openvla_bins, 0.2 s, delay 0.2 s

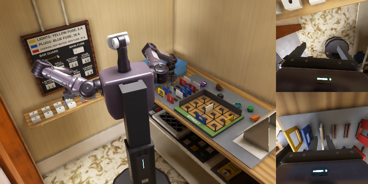R 286 -43 2050, 8 83 55, 84 -35 41, 29. L -494 93 1794, 8 83 56, 95 -23 20, 110. Base. Camera 1189, -8 -83 -56

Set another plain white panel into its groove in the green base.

128 128 128 127 128 127 68 128 128 128 128 128 128 255 128 128 128
